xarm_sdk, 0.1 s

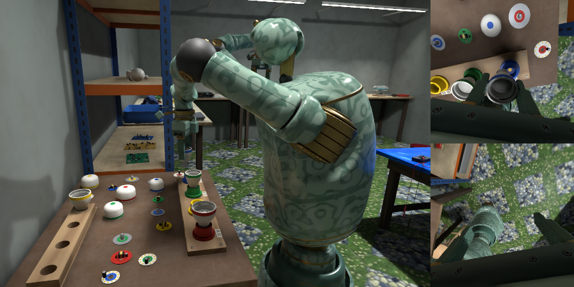R 91 -521 336, 0 1 -100, -68 -73 -1, 110. L 427 -100 127, 0 1 -100, -29 -96 -1, 46. Base. Camera 365 783 411, -4 -96 -27, -100 4 2
right.set_servo_cartesian([91.3, -520.6, 336.4, -179.6, 0.2, -43.1])
right.set_gripper_position(850)
left.set_servo_cartesian([427.2, -100.3, 126.6, -179.7, 0.0, -17.0])
left.set_gripper_position(358)
base.move(0.0, 0.0, 0.0)

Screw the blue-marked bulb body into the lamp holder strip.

right.set_servo_cartesian([91.3, -520.1, 336.6, -179.5, 0.2, -43.1])
left.set_servo_cartesian([412.9, -119.4, 121.1, -180.3, -0.2, -8.5])
left.set_gripper_position(313)
